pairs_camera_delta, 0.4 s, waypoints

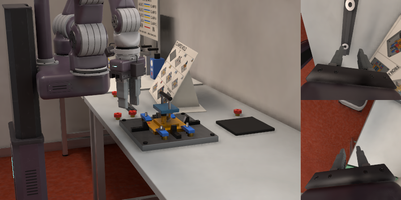R -60 6 1317, 2 97 25, 67 -20 72, 34. L -80 -40 2173, 3 97 25, 96 -10 28, 44. Base. Camera 592, -1 -97 -26

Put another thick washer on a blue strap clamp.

R: position x=+0 y=+0 z=+0 rotation rx=-0.1 ry=+0.0 rz=+0.1 | L: position x=-65 y=-13 z=+110 rotation rx=+0.7 ry=+0.1 rz=+0.6 | base forward=+0 left=+0 turn_left=+0.0
